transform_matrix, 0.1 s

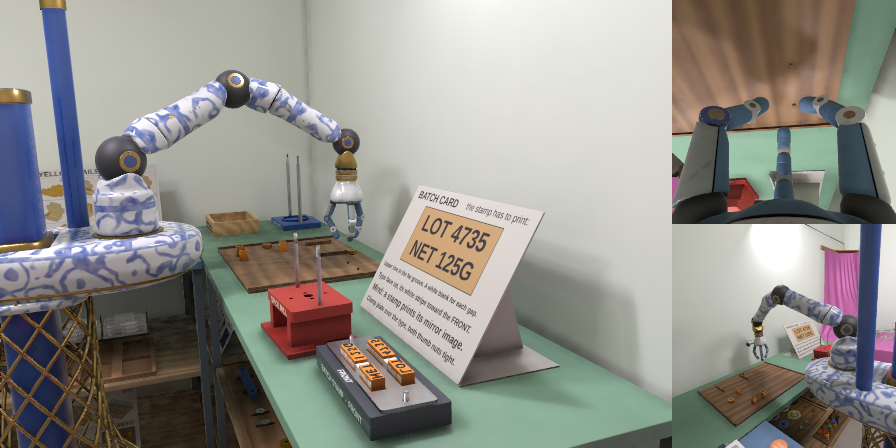R 623 43 102, -2 -1 -100, 81 -58 -1, 40, tips 0 -28 147, 25 14 147, -24 14 147. Base. Camera 96 -1410 422, 32 93 -18, 94 -33 -3
matrix: 0.580 0.814 -0.023 0.623 0.814 -0.580 -0.011 0.043 -0.023 -0.013 -1.000 0.102; gripper: 0.040; thumb: 0.000 -0.028 0.147; index: 0.025 0.014 0.147; middle: -0.024 0.014 0.147
base: 0.000 0.000 0.000

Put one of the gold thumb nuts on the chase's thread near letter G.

matrix: 0.437 0.899 -0.013 0.646 0.899 -0.438 -0.005 0.093 -0.011 -0.010 -1.000 0.089; gripper: 0.041; middle: -0.025 0.014 0.147
